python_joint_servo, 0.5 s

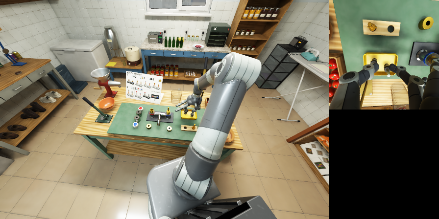R joints 49 35 20 104 -24 50 -103, 524 -280 175, 4 6 -100, 42 90 7, 26, tips 0 -26 176, 30 121 160, 0 23 178, -30 117 164. Torso joints 850. Base. Head -19 49. Camera 14 131 897, 62 -21 -75, -33 -94 0
arm.servo_j([0.850, 0.619, 0.342, 1.810, -0.410, 0.876, -1.799])
arm.gripper.move(0.026)
arm.move_thumb(0.000, -0.026, 0.176)
arm.move_index(0.030, 0.121, 0.160)
arm.move_middle(0.000, 0.023, 0.178)
arm.move_ring(-0.030, 0.117, 0.164)
torso.move(0.850)
base.move(0.000, 0.000, 0.000)
head.move(-0.334, 0.855)

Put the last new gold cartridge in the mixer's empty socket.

arm.servo_j([1.015, 0.471, 0.366, 2.101, -0.338, 0.723, -1.895])
arm.move_index(0.030, 0.124, 0.157)
arm.move_ring(-0.030, 0.120, 0.161)
head.move(-0.332, 0.857)
